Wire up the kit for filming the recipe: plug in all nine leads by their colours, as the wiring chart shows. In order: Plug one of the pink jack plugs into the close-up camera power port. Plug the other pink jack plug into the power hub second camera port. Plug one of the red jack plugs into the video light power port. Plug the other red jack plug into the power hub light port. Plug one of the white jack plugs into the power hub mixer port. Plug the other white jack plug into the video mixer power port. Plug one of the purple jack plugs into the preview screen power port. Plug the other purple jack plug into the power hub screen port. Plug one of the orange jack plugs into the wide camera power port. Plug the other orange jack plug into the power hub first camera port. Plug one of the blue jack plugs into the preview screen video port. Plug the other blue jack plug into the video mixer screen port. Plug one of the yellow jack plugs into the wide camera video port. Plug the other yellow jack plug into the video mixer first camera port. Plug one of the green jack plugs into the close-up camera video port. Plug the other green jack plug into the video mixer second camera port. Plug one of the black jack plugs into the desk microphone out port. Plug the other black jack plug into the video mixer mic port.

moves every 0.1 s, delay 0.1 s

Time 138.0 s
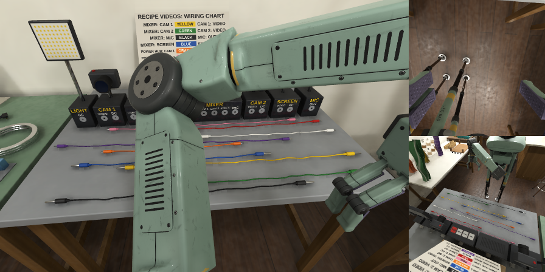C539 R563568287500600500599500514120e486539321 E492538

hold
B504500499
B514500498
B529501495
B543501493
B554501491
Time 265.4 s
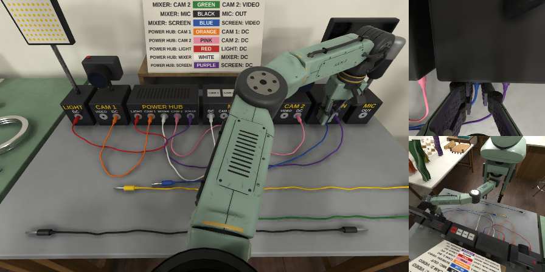C546 R603613377500600504600500503012e526560329 E500546

hold
hold
R500500499500500500511
hold
hold
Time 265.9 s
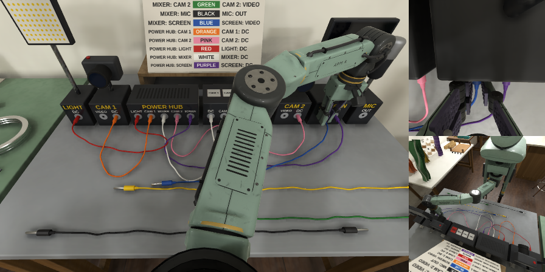C546 R603613376501600505600499503019e524560329 E500546

hold
hold
hold
R496488491500495500500
R491477482500490500500
R481479476500486500500
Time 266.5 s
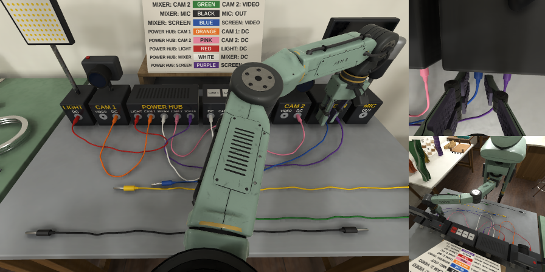C546 R602609373500600505600499510023e521556329 E500546

R472489475500483501500e462482501
R461495476499482501500e453483500
R454497478499483500500e449486499
R449499479499484500500e445496499
R448500480499484500500e446503498
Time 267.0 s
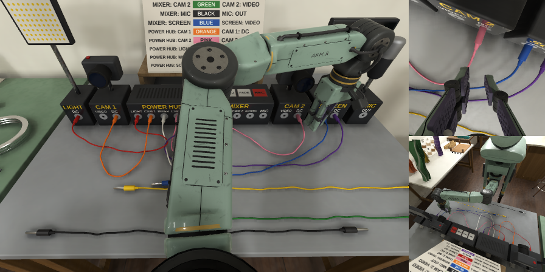C546 R581605360499600506592499539023e496549329 E500546

R448500482499484500500
R448500482498485500500
R448500482498485501500
R449501482499485501500
R449501482499484501500e452507483
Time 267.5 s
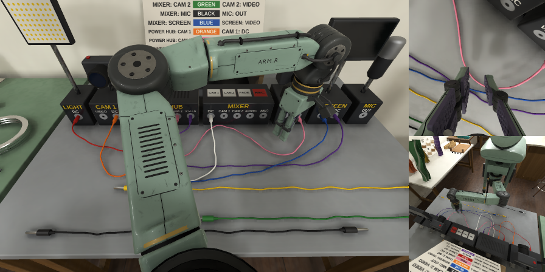C546 R557605352498600505579499561023e474549325 E500546

R447500481499484500500e452509480
R448500482499485500500
R448500482499485501500
R449500482499485501500
R449501481499484500500
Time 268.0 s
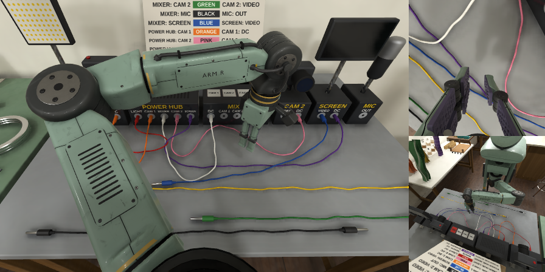C546 R527605341496600504557499582023e444551309 E500546

R449500482499484500500e461501460
R449500482499485501500e464500457
R449500482499485501500e466501454
R450500482499485500500e469501451
R448500482499484500500e473496445
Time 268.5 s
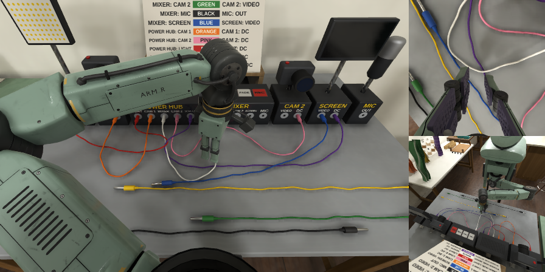C546 R502605332496600503534499594023e427552291 E500546

R450501482499484501500e477499446
R451503482499484501500e481504449
R455505484499483500500e485507453
R463509486500482500500
R472512489500483501500
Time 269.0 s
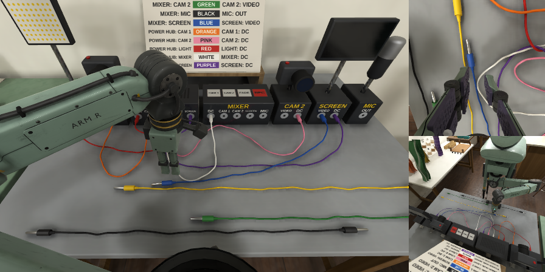C546 R476607323496600501501499600023e414555259 E500546

R484509494499489501500
hold
R500500500
hold
R501501500
R508509502
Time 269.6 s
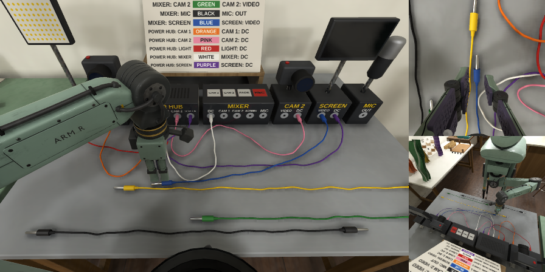C546 R471610321495600500491500600023e413555255 E500546

R514518504
R513521504
R508520502
R503518500
R501516500
